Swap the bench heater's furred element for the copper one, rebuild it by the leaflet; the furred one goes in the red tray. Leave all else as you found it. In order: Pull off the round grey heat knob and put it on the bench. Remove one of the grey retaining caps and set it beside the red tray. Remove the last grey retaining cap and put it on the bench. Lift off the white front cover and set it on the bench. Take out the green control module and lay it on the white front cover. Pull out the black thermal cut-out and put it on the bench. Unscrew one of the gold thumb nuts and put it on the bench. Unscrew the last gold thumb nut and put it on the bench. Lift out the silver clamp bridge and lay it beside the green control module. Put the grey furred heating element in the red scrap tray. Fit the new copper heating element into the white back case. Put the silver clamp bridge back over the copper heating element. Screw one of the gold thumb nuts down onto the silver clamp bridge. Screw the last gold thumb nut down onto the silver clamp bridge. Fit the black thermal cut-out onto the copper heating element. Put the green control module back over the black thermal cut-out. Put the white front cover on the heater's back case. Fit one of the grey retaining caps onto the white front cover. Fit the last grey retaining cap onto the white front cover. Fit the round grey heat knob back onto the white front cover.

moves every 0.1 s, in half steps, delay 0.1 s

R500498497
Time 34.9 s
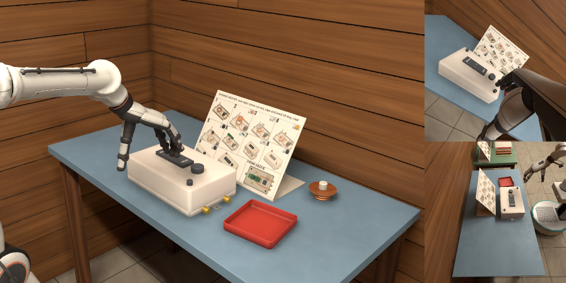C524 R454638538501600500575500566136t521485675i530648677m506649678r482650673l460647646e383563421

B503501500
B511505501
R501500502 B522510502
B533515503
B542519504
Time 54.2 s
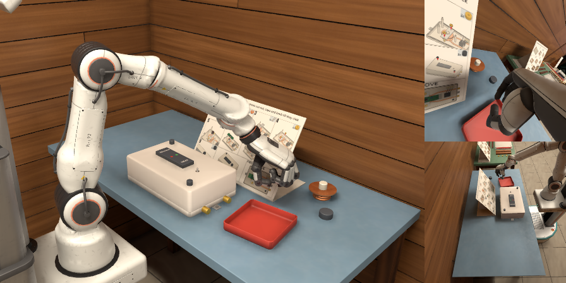C524 R544669549502600501599498487011t524543653i525589655m509561604r486557593l470556583e427563502

R379474504498514506500
R381476505499514504500m500500502
R378482505498514503500r500500501
R378486505497512500500i500501500
R384492505496512499500
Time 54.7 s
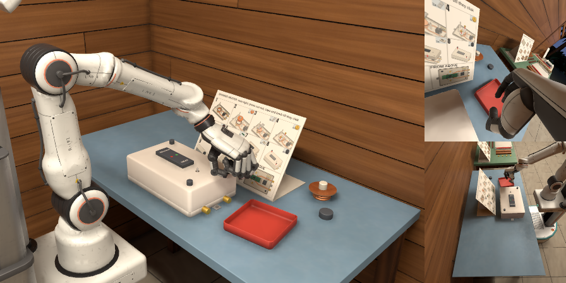C524 R511662551504600500596496474016t524540655i524592656m509562606r486557594l470556584e406563487

R391496505497512500500
R404500505497512500500
R419504504497510500500
R439512504498506503500
R462518501
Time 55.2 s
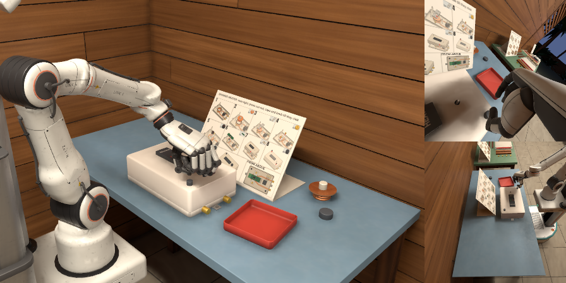C524 R487663552509600498593491464016t524540655i524593656m509562606r486557594l470556584e404566474

R480516500
R493510500
hold
hold
hold
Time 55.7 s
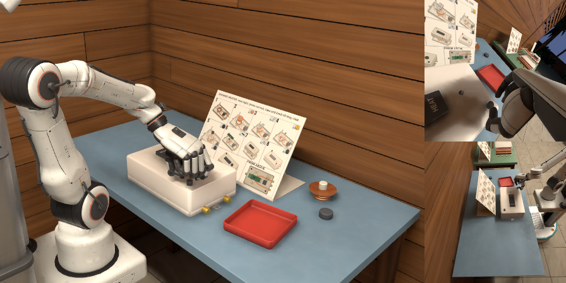C524 R485665552507600497593493464016t524540655i524593656m509562606r486557594l470556584e405566474

hold
hold
R503500500
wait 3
R502502501500502500500
R502504504
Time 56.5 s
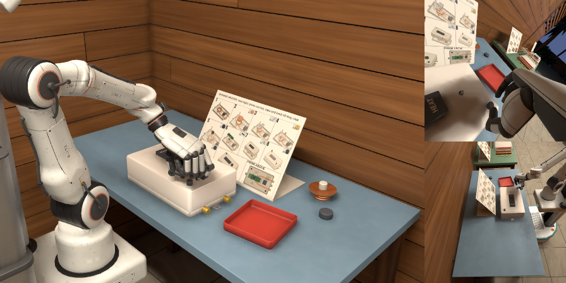C524 R485665552506600497593493464016t524540655i524593656m509562606r486557594l470556584e405566475

R501508506
R499510502
R500510500
R501510498
R501510498
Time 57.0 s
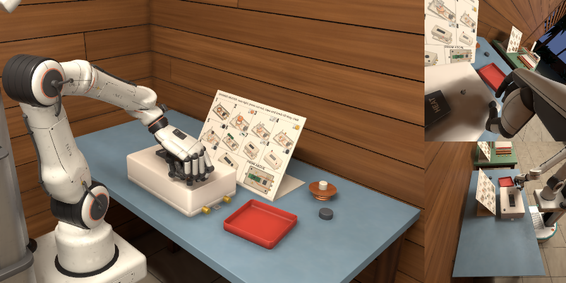C524 R485667553506600497593493464016t524540655i524593656m509562606r486557594l470556584e406565477

R501510498
R501510498
R500510500
R500510500
R500510500
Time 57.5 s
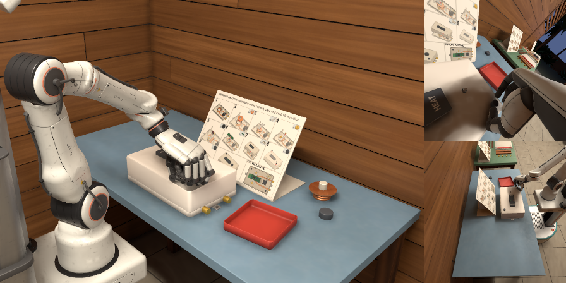C524 R485671553506600497593493464016t524540654i524593656m509562606r486557594l470556584e407565478

R501498498
Rt501500501
hold
hold
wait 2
Rt500504500i500497500
